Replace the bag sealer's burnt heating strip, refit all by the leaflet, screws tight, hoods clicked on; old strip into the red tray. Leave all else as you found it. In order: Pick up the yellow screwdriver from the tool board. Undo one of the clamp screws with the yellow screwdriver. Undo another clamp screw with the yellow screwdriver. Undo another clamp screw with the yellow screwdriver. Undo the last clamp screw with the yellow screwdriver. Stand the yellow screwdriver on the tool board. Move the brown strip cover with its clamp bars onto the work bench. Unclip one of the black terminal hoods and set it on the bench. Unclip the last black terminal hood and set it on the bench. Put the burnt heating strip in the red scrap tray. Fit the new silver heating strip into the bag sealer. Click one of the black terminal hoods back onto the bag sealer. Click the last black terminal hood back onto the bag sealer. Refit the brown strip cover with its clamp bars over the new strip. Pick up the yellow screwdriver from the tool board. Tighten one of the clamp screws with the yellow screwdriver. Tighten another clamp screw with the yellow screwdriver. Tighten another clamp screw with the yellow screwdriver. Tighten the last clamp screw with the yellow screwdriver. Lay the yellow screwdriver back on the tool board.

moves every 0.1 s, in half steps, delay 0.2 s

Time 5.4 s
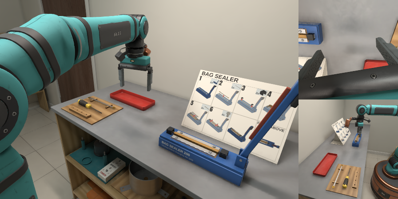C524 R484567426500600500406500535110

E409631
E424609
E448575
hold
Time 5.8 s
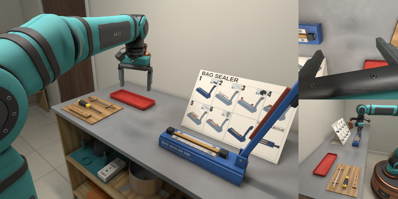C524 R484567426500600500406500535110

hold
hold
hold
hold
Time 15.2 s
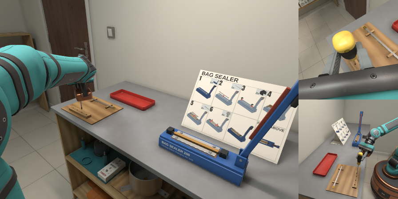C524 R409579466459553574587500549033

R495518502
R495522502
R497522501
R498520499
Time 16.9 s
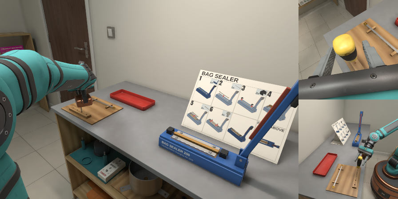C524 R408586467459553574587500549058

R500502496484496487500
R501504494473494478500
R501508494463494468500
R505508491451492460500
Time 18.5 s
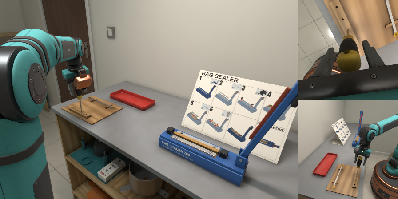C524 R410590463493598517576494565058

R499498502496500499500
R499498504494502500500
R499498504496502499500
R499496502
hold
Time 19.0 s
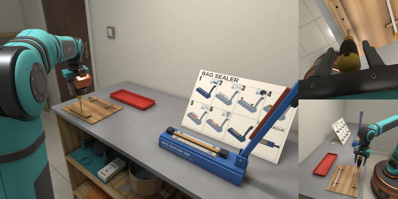C524 R409590464494599514577496564058

hold
R501498498
R501498498499500502460
R501498498499500502460
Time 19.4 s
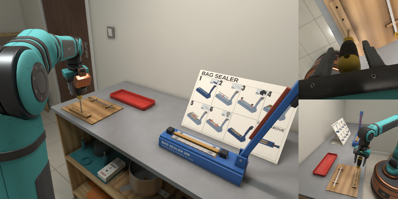C524 R409590464494599514577496564058

R501496498500500500460
R501496498500500500469
hold
hold
hold
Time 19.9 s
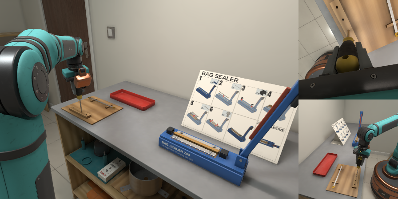C524 R409590465494599513577496564031

hold
R501486496
R502472494
R504450493
R504432493
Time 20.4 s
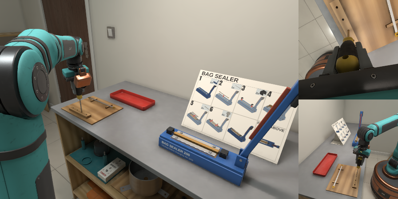C524 R409589464494599513577496564031

R504412493
R506400492
R523406485
R542424475498498499500
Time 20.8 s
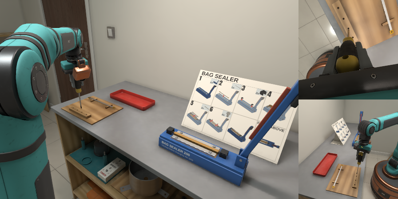C524 R410577464494599513577496564031

R573450459
R599472444497496497500
R622488433497496497500
R633494427495496496500
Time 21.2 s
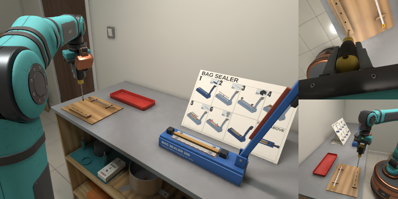C524 R419567459494599512576496565031

R638496424495496496500
R641496421495496496500
R641496422496496496500
R643496422494496495500
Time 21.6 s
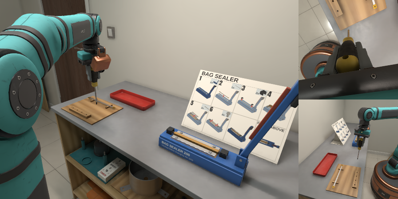C524 R440567447495599510574497567031

R641498423
R641498424494496495500
R640498423496496496500
R642498422493496496500
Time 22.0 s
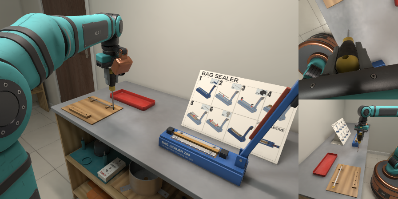C524 R463567435496600508573498569031

R641498422493496496500
R642498423
R642498424496496496500
R641498423496496496500
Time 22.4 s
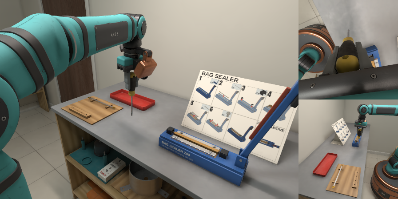C524 R483567425497600505571499570031

R640496422494496494500
R638498423493496496500
R630498430493496496500
R619498436
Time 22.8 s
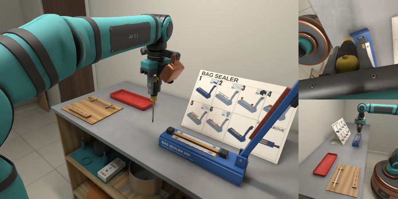C524 R508566411499600502569499572031

R590502450496498496500
R565506464497498497500
R535510478
R516512491
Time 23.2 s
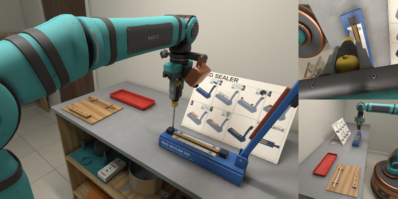C524 R525567402500600500568500573031

hold
R499504499
hold
R499498499
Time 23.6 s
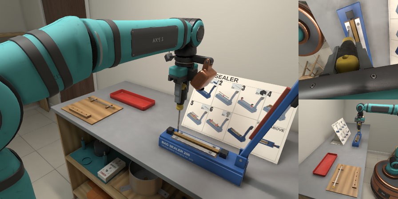C524 R527569401500600499568500573031

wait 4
R496498498
hold
hold
hold
R497502500
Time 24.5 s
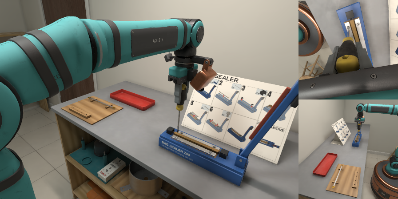C524 R527569401500600499568500573031

R499508499
R499516499501498501500
R499522499
R497524497
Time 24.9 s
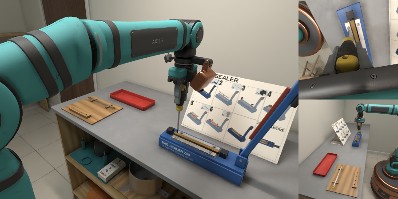C524 R527570402500600499568500574031

R497524497501498501500
R499518499
R499510499
R499504499
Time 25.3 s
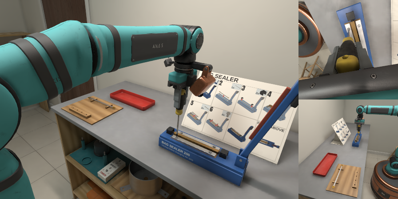C524 R527575401499600500567500574031

R499502499500492500500
R499502499500454500500
R499502499500410500500
R499502498500374500500
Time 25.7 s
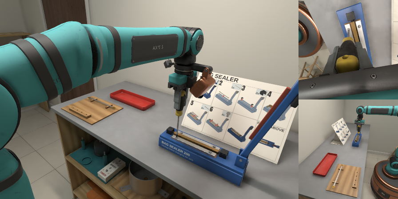C524 R527575401499600500562500578031

R497502499500358500500
R498502501500354500500
R498502500500352500500
R498502500500352500500
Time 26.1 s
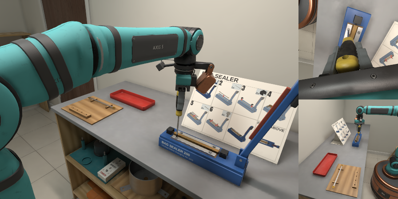C524 R527575402499600499494501600031

R498502499500350500500
R498502499500352500500
R498502499500352500500
R499502498500352500500
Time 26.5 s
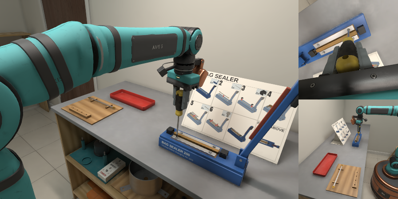C524 R527575402500600499423501563031

R497502499500350500500
R498502499500350500500
R498502498500350500500
R498502498500352500500
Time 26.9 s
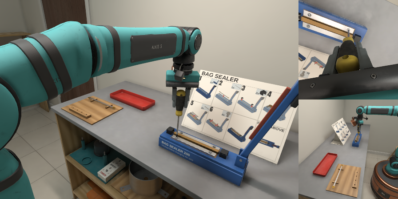C524 R527575402501600499401501486031

R496502499500352500500
R497502498500352500500
R499502499500350500500
R499502498498350501500
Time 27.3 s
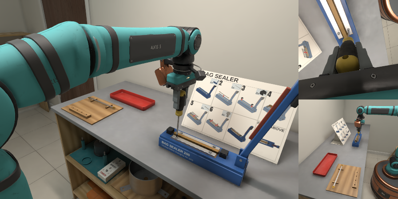C524 R527575402502600500444501417031

R499502498498350501500
R498502498498352500500
R498500498500360500500
R499494498500398500500
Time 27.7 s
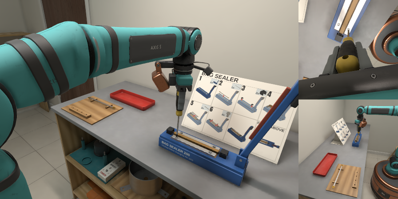C524 R527575401501600501513501401031

R498488499499448502500
R498488499500522500500
R497490500500582500500
R498496499500622500500
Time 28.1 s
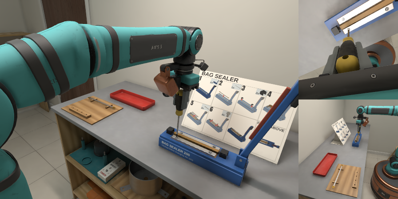C524 R527574401500600501561501421031

R498500499500636500500
R498500499502640501500
R498500500502642500500
R498498498502642500500
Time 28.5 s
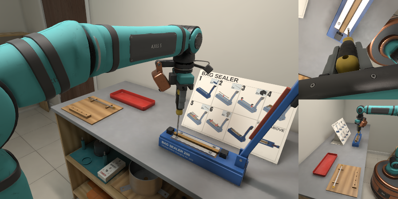C524 R527574402501600500492500400031

R498498499500644500500
R499496498500644500500
R499496498500644500500
R498496499500644500500
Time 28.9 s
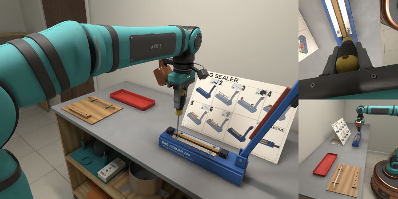C524 R527574402501600500422501437031

R498498499501644498500
R500498500501644498500
R500496498500644498500
R500496498500644500500
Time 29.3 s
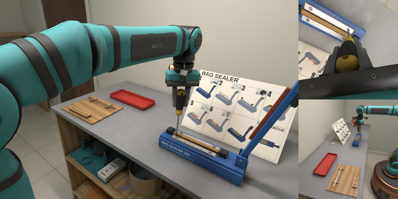C524 R527574402501600499401501512031

R499496498500644500500
R499498498500642500500
R499498499500642500500
R498498496500644500500
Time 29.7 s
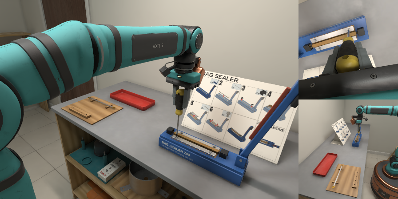C524 R527574402500600499440501580031

R497496496500644500500
R499496498500644498500
R498496498500644498500
R498498498500644500500
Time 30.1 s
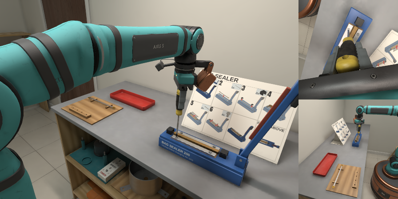C524 R527574401499600499516501599031

R497498497500642500500
R498502497500608500500
R499506499
R498506499499490502500
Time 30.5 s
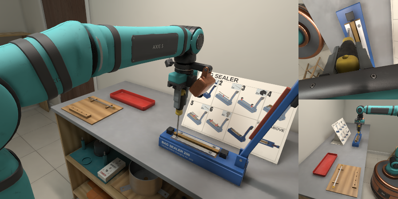C524 R527574401499600500581500559031

R498504499499428502500
R498502499499384502500
R498502499500364500500
R499502498500356500500
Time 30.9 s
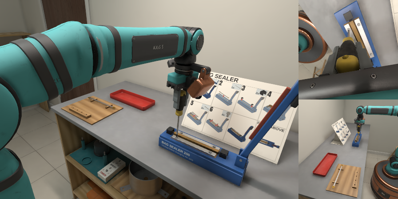C524 R527575401499600500572501569031

R497502499500354500500
R497502499500354500500
R498502500500354500500
R498502500500354500500
